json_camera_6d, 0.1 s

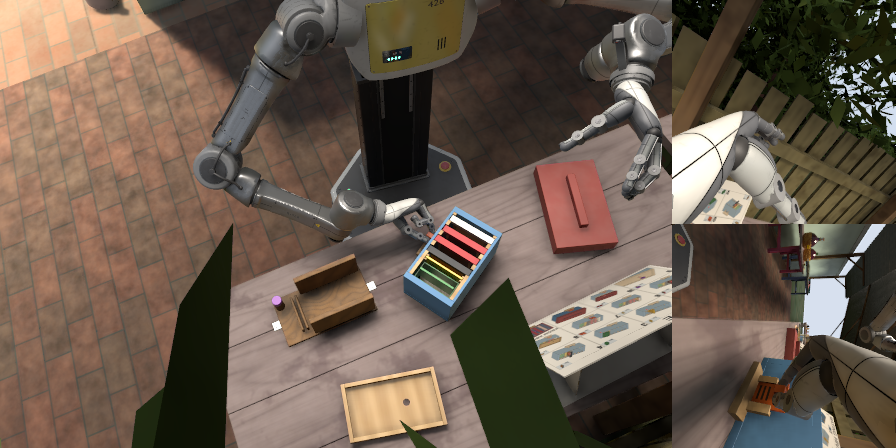R 236 27 1456, 68 69 25, 67 -72 18, 1, tips 17 39 134, 17 63 136, 7 49 68, -11 47 60. L 414 -95 901, -70 71 8, -57 -63 52, 104, tips 9 10 133, 25 -112 135, 6 -113 135, -11 -113 131. Base. Camera 1405, -11 -43 -90
{"right": {"position": [0.236, 0.027, 1.456], "rotation": [-0.307, -0.049, 0.951, 0.669, -0.722, 0.179], "gripper": 0.001, "thumb": [0.017, 0.039, 0.134], "index": [0.017, 0.063, 0.136], "middle": [0.007, 0.049, 0.068], "ring": [-0.011, 0.047, 0.060]}, "left": {"position": [0.414, -0.095, 0.901], "rotation": [-0.422, -0.318, -0.849, -0.575, -0.630, 0.522], "gripper": 0.104, "thumb": [0.009, 0.010, 0.133], "index": [0.025, -0.112, 0.135], "middle": [0.006, -0.113, 0.135], "ring": [-0.011, -0.113, 0.131]}, "base": [0.000, 0.000, 0.000]}

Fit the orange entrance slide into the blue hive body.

{"right": {"position": [0.236, 0.026, 1.456], "rotation": [-0.307, -0.049, 0.950, 0.669, -0.722, 0.179], "gripper": 0.000, "thumb": [0.017, 0.040, 0.134], "index": [0.018, 0.061, 0.135], "middle": [0.007, 0.048, 0.068], "ring": [-0.011, 0.046, 0.060]}, "left": {"position": [0.414, -0.095, 0.901], "rotation": [-0.424, -0.317, -0.848, -0.575, -0.630, 0.522], "gripper": 0.104, "thumb": [0.009, 0.010, 0.133], "index": [0.025, -0.112, 0.135], "middle": [0.006, -0.113, 0.135], "ring": [-0.011, -0.113, 0.131]}, "base": [0.000, 0.000, 0.000]}
